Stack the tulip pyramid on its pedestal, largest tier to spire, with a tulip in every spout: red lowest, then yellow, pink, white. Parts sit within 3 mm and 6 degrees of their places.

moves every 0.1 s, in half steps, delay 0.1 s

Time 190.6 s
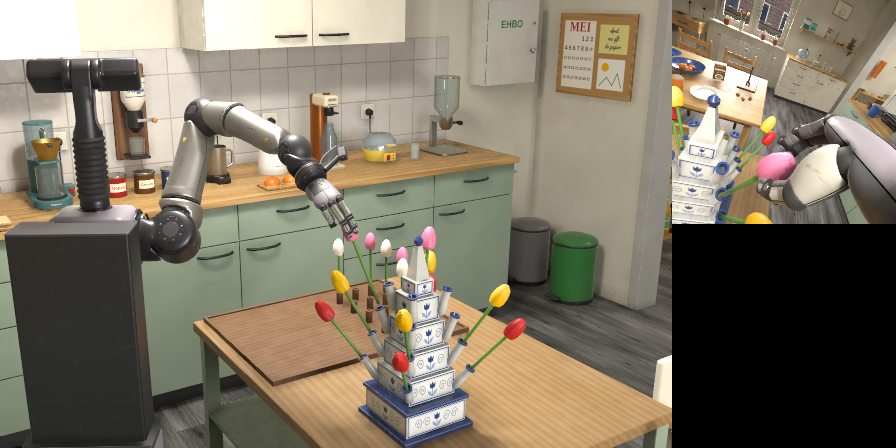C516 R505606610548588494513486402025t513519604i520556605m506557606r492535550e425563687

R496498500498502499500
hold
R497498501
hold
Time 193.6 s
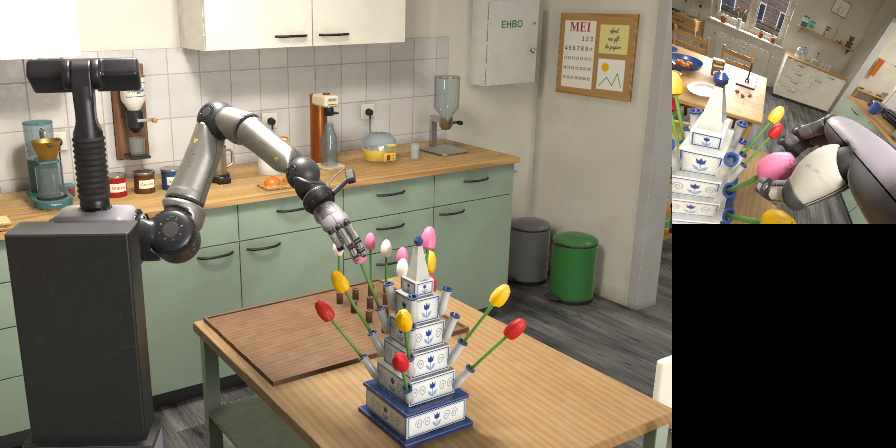C516 R509617609548587492512485402025t513519604i519556605m505556605r492535550e432564686

R497494501t500497500i500503500m500503500
R492480502t500496500i500504499m500504499
R485462505t500493500i500510500m500509500r500500501
R479452511t500492500i500512500m500511500r500499503
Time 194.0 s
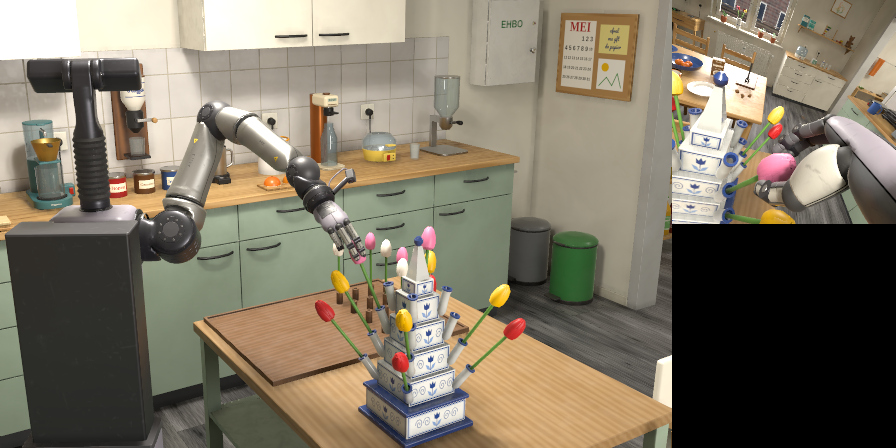C516 R509616609548587492512485402032t513515605i520560605m505560605r492535550e431564686

R481450524r500499504
R495458564r500499504
R510468608
R522484643499500497500
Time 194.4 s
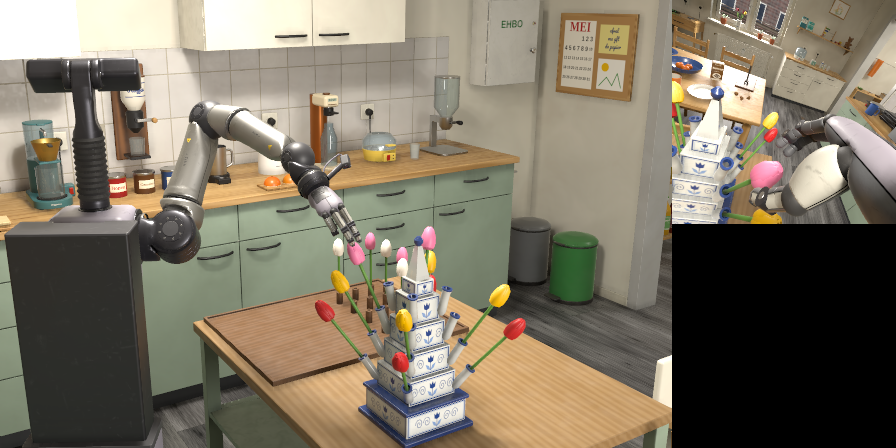C516 R507609613548587492512485402049t513509605i520570606m505570605r492534554e427565690

R528496661r500500501
R530508662502500497500
R531518660505498496500
R532526658506496494500
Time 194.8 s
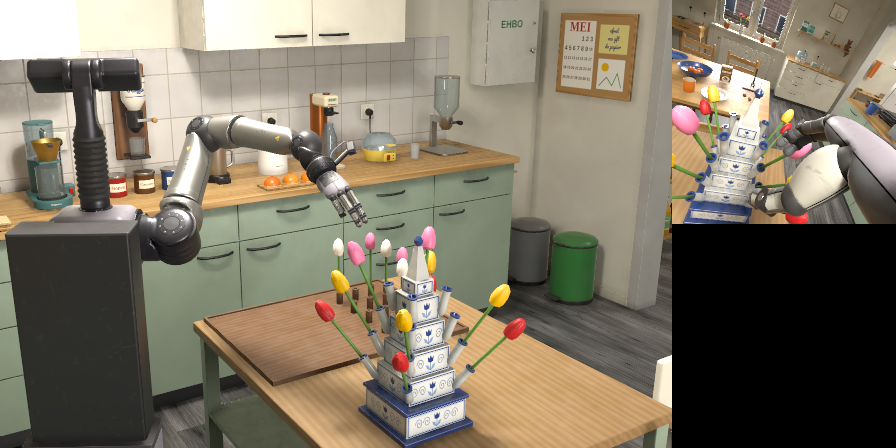C516 R512608640550586492511484402050t513508605i520571606m505570605r492533555e421580706

R532532658506494494500
R530536657507494492500
R529540655505492491500
R528546654505488491500
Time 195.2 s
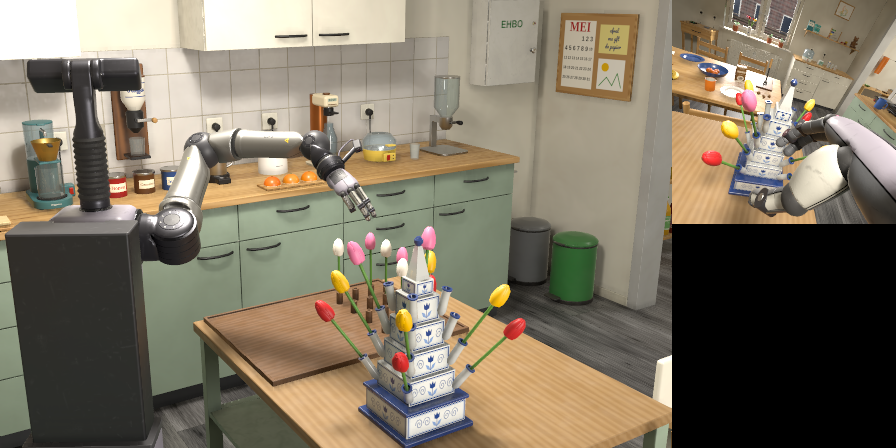C516 R518613667553584496513487402050t513508604i520571606m505570605r492533555e418590713

R526550653505484491500
R524554651507480492500
R522556650507478492500
R521558649507476492500
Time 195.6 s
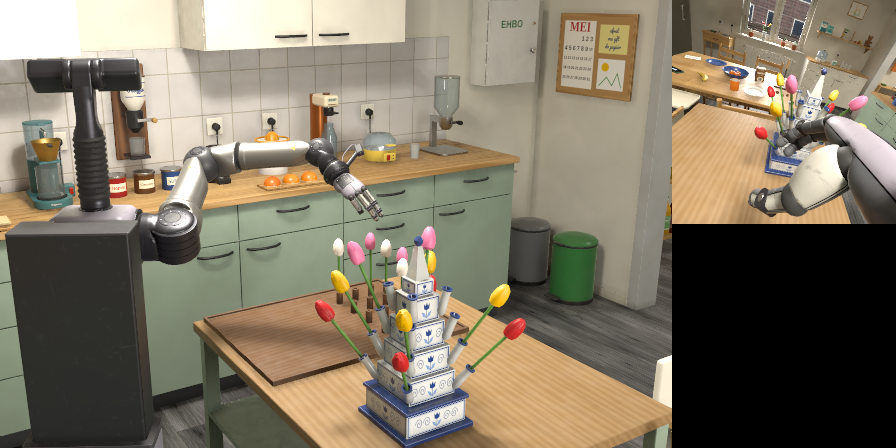C516 R523621692557582503521489403050t513508604i520571606m505570605r492533555e416599717

R518560650507474492500
R514562648510472492500
R510562648510468492500e503548511
R507564646511466493500
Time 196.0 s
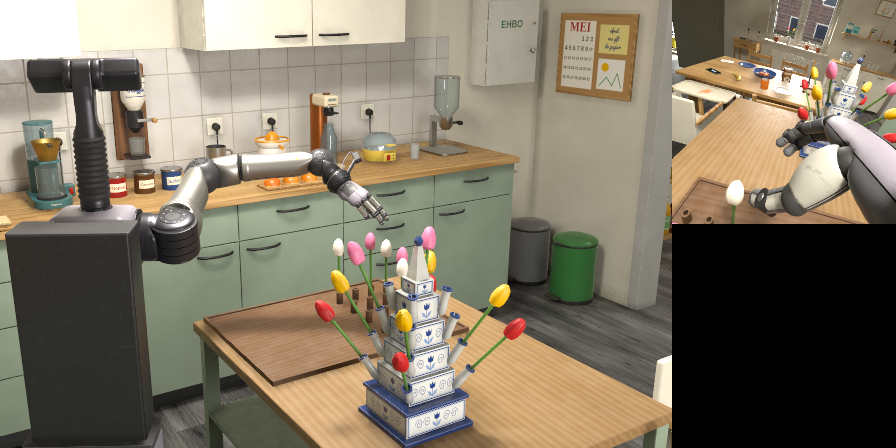C516 R526631717560579514535491407050t513508604i520571606m505570605r492533555e417607719

R502566645511466493500
R498564645512466495500
R493564642512468495500
R487558632512470495500
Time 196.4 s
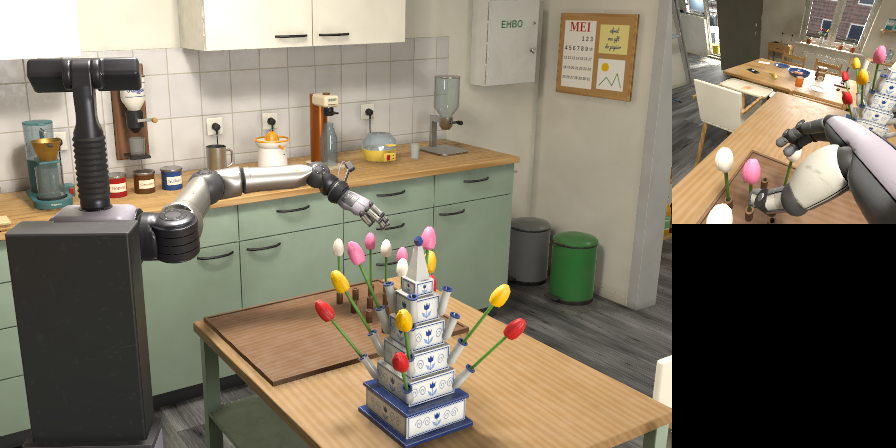C516 R527642742558576530551494414050t513508604i520571606m505570605r492533555e419614720

R483554618511474497500
R483544592508482498500
R484534567
R489524538
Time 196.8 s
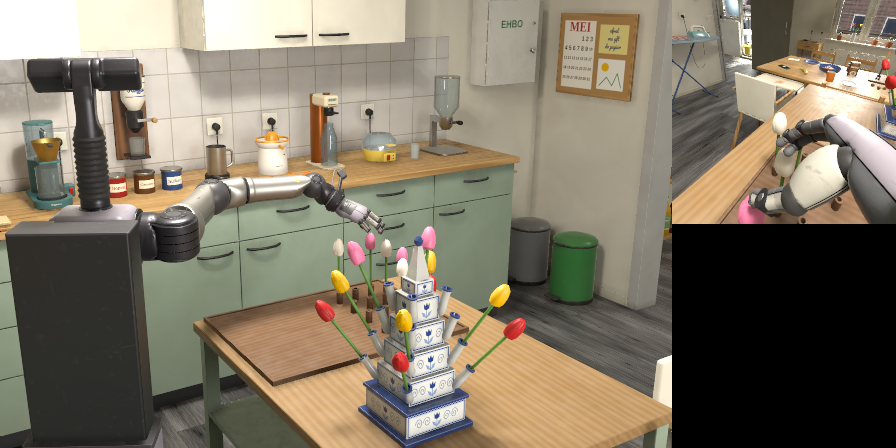C516 R524651761555573541562498421050t513508604i520571606m505570605r492533555e422619720

R493514519
hold
hold
hold
